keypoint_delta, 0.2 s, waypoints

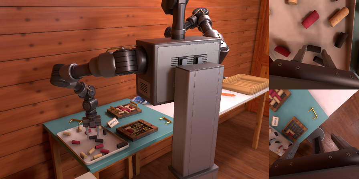R 219 414 1464, 0 100 0, 99 0 17, 110. L -273 732 1307, 0 100 0, 98 0 21, 54. Base. Camera 766, 0 32 95, 100 1 0

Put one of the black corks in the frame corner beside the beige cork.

R500500500 L500501500464500493535499508 B500500500
